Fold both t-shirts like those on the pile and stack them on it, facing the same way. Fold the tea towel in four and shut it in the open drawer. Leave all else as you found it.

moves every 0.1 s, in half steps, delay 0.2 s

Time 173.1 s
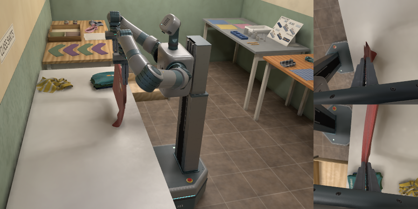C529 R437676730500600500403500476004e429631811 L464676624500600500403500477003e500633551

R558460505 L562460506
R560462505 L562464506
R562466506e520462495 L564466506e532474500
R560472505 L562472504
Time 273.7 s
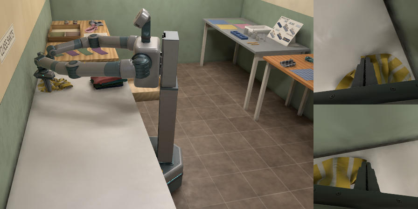C529 R280755795463593503508500600002e383679827 L308756747503598521401500516002e378684687

L504504498
hold
hold
hold
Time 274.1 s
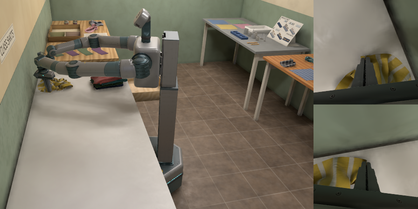C529 R280755795463593503508500600002e383679827 L308756747503598521401500516002e378684688

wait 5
L506506496
hold
L504504496
hold
hold
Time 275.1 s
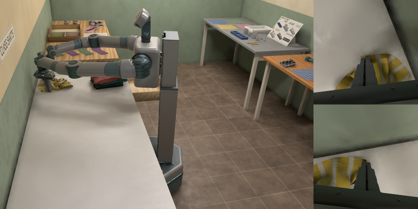C529 R280755795463593503508500600002e383679827 L308756747503598521401500516002e378684688

hold
L504506498
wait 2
L506504496
hold
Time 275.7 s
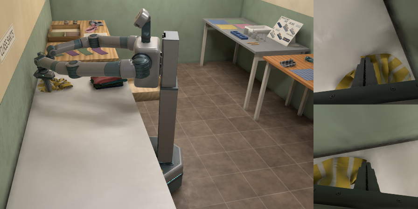C529 R280755795463593503508500600002e383679827 L308756747504598521401500516002e378684688

hold
hold
L504506498
hold
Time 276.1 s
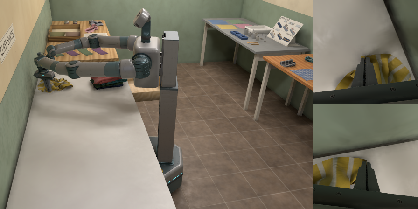C529 R280755795463593503508500600002e383679827 L308756747503598521401500516002e378684687

hold
L504504496
hold
hold
hold
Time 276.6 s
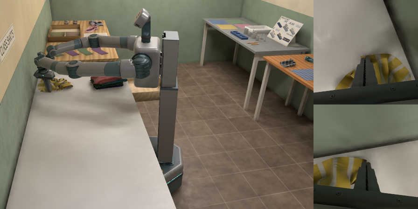C529 R280755795463593503508500600002e383679827 L308756747503598521401500516002e378684688

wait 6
L504506498
hold
hold
L506504496
hold
hold
hold
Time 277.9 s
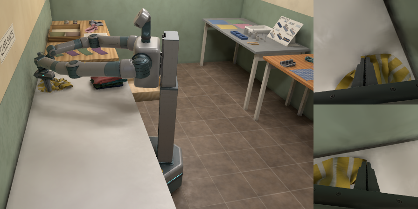C529 R280755795463593503508500600002e383679827 L308756747503598521401500516002e378684688

hold
R508478496500488498500e500490500 L506486492494508502500
R514460495500476496500e503480510 L507466486490516503500
R520444493500468496500e505472518 L507446482484522505500
R524440493500466494500e507470516 L509436480484524505500
